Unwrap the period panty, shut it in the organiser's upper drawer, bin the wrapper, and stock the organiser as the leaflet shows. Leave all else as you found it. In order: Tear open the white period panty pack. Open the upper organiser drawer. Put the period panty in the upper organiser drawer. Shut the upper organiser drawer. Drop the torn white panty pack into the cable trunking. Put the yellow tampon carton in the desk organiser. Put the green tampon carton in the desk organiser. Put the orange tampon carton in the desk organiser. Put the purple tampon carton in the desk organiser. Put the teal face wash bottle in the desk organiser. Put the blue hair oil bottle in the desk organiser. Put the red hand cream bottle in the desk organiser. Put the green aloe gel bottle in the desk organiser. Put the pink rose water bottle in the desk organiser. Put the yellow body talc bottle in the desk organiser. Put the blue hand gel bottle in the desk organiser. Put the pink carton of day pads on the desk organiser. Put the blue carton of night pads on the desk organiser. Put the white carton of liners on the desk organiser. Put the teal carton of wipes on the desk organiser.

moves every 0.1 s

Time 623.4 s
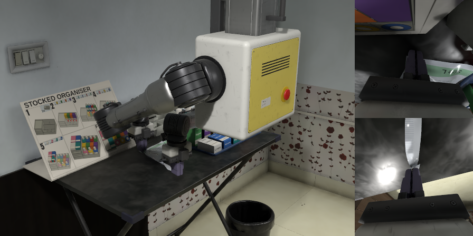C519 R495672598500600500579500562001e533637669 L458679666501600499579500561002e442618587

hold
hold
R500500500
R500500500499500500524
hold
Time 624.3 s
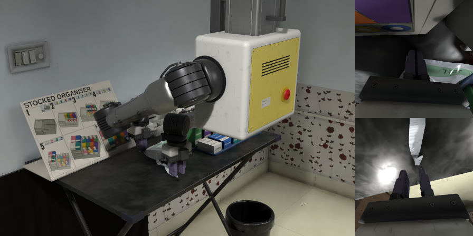C519 R494672598500600499579501562025e533637669 L458679666500600499579500561002e442618587

hold
R502495503e495492506
R504488507500499500500e491483513
R506481517500497500500e497480520
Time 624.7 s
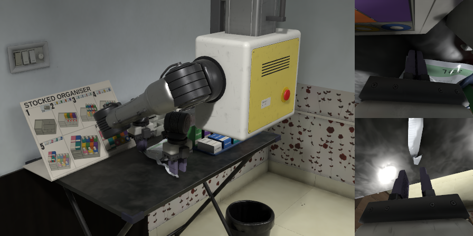C519 R495669599499600499578501562025e531634672 L458679666500600499579500561002e442618587

R510477526500496499500e504473529
R513477536500494499500e510464538 L498499499501499501500
R513480544500492500500e520465541 L494497497502498502500
R513482547500491500500 L488493494504497503500
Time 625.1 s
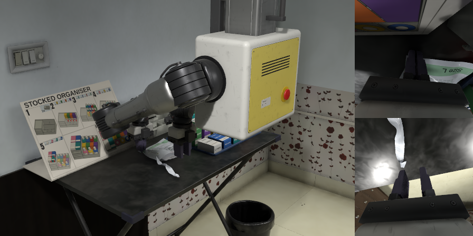C519 R500660614500600499573501569025e536620688 L457678665499600501578500563002e441618586

R513483547500491500500 L485489490505496505500
R513483547500491499500 L481487488506496506500
R513483547500491499500 L480486488506495506500
R513483547500491500500 L478486488506495507500
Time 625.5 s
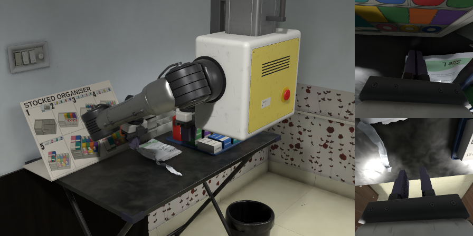C519 R506652635500600499562500578025e554608702 L449672661491599510574500568002e433616578

R513483547500491500500 L478486487506495507500
R514483547501491500500 L480486487506495506500
R514483547501491500500 L480486487507495507500
R513483547500491499500 L483486489507495508500e487492482
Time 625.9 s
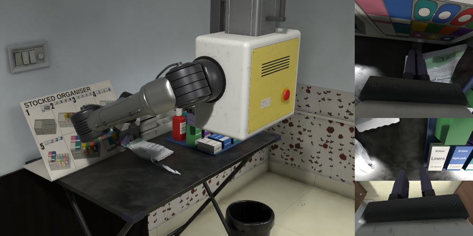C519 R513644656500600500551500586025e575597709 L440666656479596519568500573002e427614569

R512483547500491499500 L487485490507496508500
R512484545500491500500 L492483492508498509500
R512485541500492500500 L498483493508499510500
R509488530500494500500 L502482494509500511500
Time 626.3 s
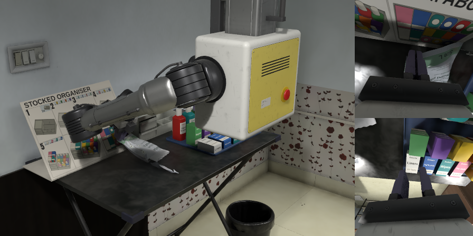C519 R517638674500600499540501592025e592588710 L437660653468590528565500576002e423612563

R505492520501496500500 L504481496509500511500
R502497510 L505481495509500511500
R501499503500499500500 L507483494509500511500
R500500500 L508484494509500511500
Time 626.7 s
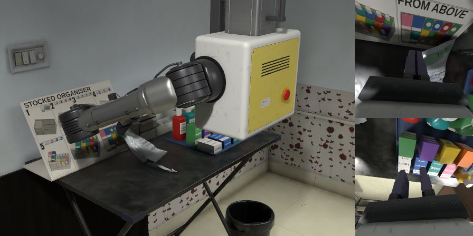C519 R520635681500600499535501594025e596586710 L439651650452577541565500576002e421611560

L508484493509500511500e498498497
L508484493509500511500e498498497
L509485493509500511500e499500498
L510487492509500511500e500502498
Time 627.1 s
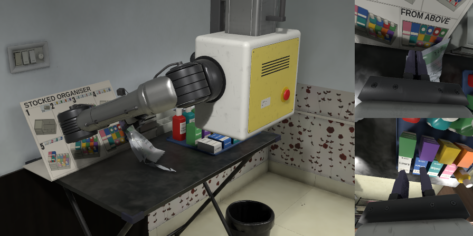C519 R520635681500600499535501594025e596586710 L442644647442564550565500576002e421611559

L511487491509500511500e501503499
L509487492508500510500e501501500
L506486496507500508500e500499501
L500484501505500505500e498495502
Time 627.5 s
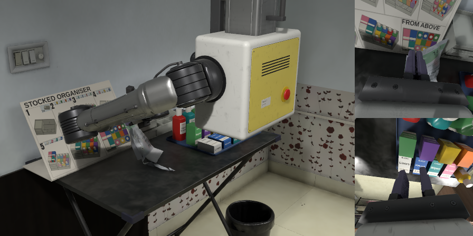C519 R520635681500600499535501594025e596586710 L447638644432546558565500576002e421611558

L495483504503500503500
L491482507
L490482509
L490482509
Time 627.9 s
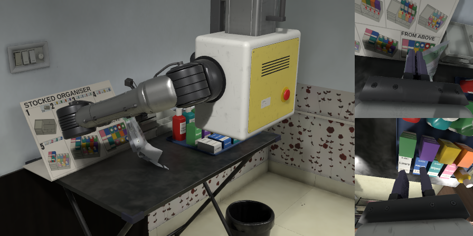C519 R520635681500600499535501594025e596586710 L444630646431542559565500576002e420608559

L489482509
L487481510e495485502
L485482510e495484502
L482481512e495485501
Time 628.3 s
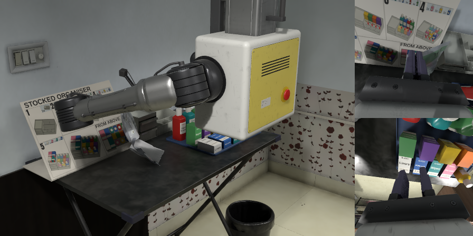C519 R520635681500600499535501594025e596586710 L439623650431542559565500576002e418602560

L480481513e496486501
L479481513e496486500
L480482512
L484486509
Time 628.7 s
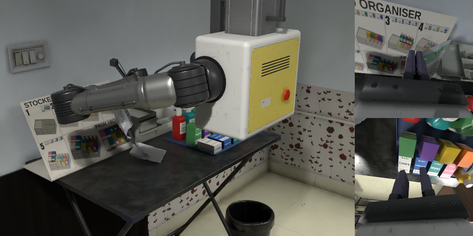C519 R520635681500600499535501594025e596586710 L429614656431542559565500576002e416596561

L489491505
L495496502
L499499501
hold
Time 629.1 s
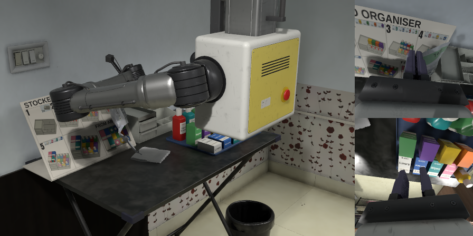C519 R520635681500600499535501594025e596586710 L426611658431542559565500576002e416594561

hold
hold
hold
hold
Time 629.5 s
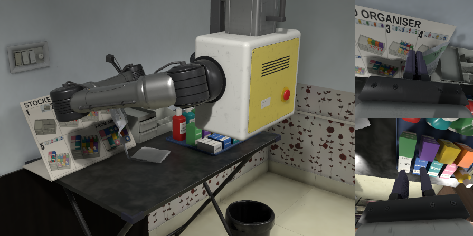C519 R520635681500600499535501594025e596586710 L426611658431542559565500576002e416594561

hold
hold
R494501506501501501500 L501502496498500498500
R487502513502502502500 L502505490496500496500
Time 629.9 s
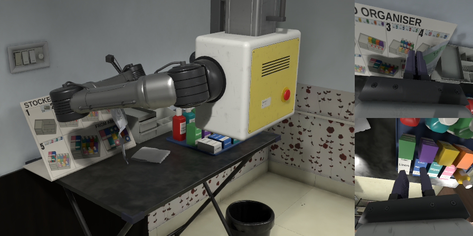C519 R518635683499600500536500593025e596586710 L427612657432545558565500576002e416594560

R478503522503504505500 L502508483494500492500
R469504531504505507500 L503512477491500489500
R464505536504505507500 L504514473489500488500e495498483
R461505538505506508500 L504515471488500487500e494496481
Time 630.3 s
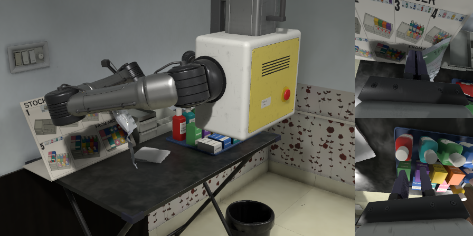C519 R505637697490599506543499590025e590588711 L429618646441563551565500576002e414595554

R460506540505506509500 L504515470488499486500
R461507540505506509500 L505515469488499486500
R462509540505506508500e478504500 L505515469488500486500
R462511539506506508500 L505515469488500486500
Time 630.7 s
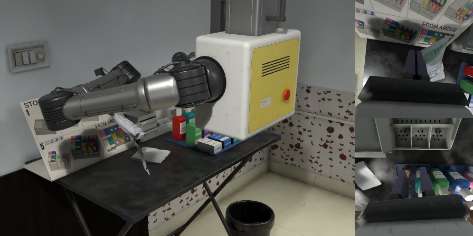C519 R488641714479597514551498586025e580590711 L431624633457582538565500576002e412595546

R461512539506506509500 L505514470488500486500
R462514538505506509500 L505514470488500486500
R463516538505506508500 L505515470488500487500
R463517537505506508500 L504517471488500487500
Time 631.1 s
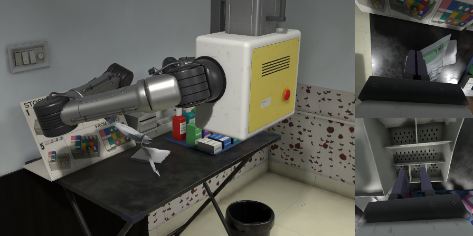C519 R472647731470592524559498581025e568595709 L434631620475594522565500576002e411596537

R464517535505506508500e468511491 L503523475490500488500
R468516532505505508500e469509491 L502531480491500490500
R476513524504504506500e475506492 L501541487493500492500
R485508516502503504500 L500548492494500494500
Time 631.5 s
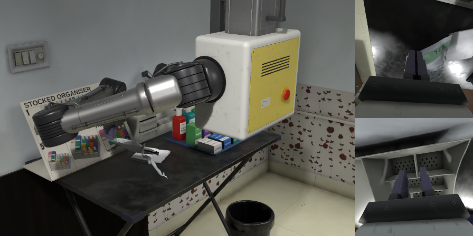C519 R460654743463588531565500576025e555599705 L435646612489599509565500576002e412601531

R492503508 L500550495495500495500e506518498
L500549496496500495500e506517499
R500500500501500500500 L498544498496500495500
L497538500497500496500
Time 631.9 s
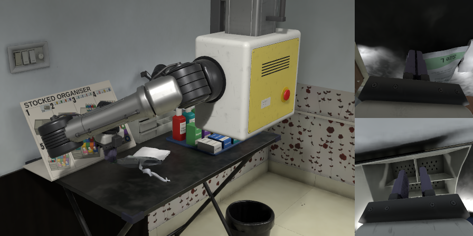C519 R459654744463587532565500576025e552600705 L434667611497600502565500576002e415609531

L496531503498500497500
L495526504498500498500
L495518504499500499500
L497511503500500499528
